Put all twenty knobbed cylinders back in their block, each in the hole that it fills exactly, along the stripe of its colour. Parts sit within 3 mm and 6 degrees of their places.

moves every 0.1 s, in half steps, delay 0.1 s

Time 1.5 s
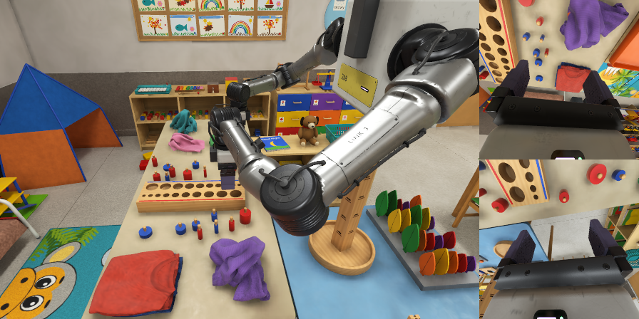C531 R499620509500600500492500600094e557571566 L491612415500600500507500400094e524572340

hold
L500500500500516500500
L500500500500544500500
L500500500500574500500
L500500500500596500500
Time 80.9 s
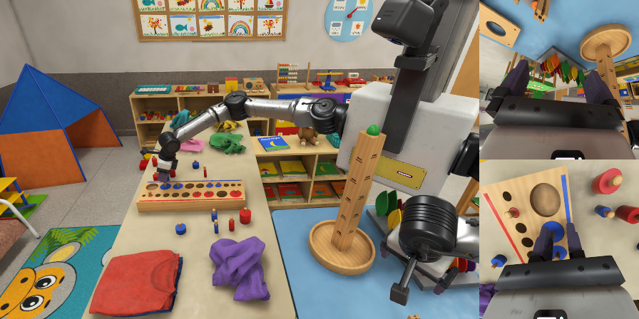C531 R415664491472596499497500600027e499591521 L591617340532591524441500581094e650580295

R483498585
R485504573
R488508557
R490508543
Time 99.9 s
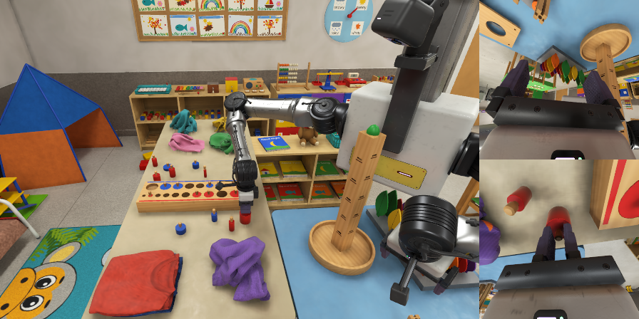C531 R506673446500600500497500600019e499593521 L591617340532591524441500581094e650580295

hold
hold
R500500500500500500481
hold
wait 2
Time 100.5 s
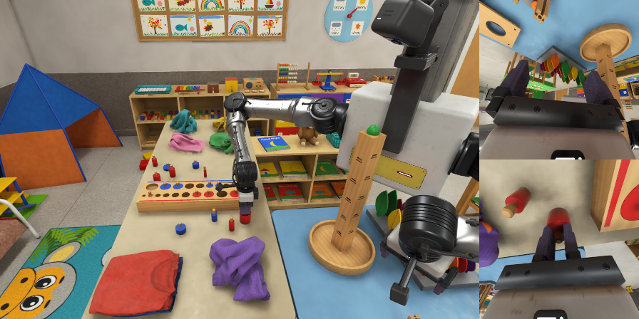C531 R506674446500600500497500600019e499594521 L591617340532591524441500581094e650580295

hold
hold
R500496500
R500486500
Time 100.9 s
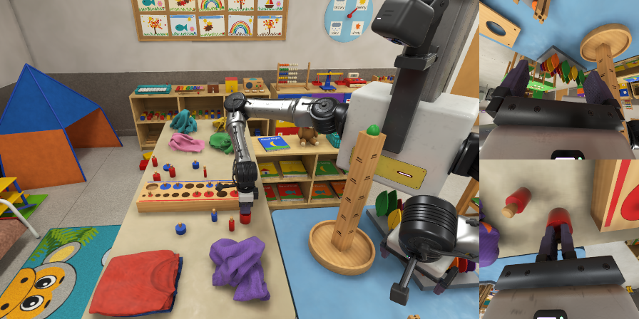C531 R506674446500600500497500600011e499594521 L591617340532591524441500581094e650580295

R499470502
R491452510
R481438519
R464434539
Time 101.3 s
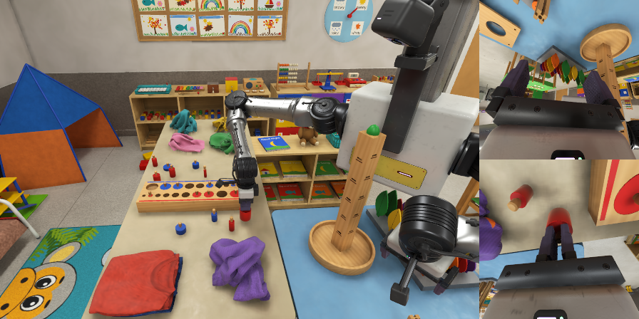C531 R505668447500600500497500600011e500591523 L591617340532591524441500581094e650580295

R449438555
R433458569
R430476572
R433492569e535480535
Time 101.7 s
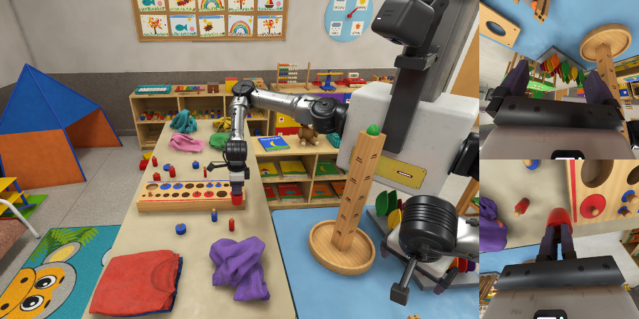C531 R496656457500600500497500600011e508582533 L591617340532591524441500581094e650580295

R443500559
R455506547
R467508536
R483510520
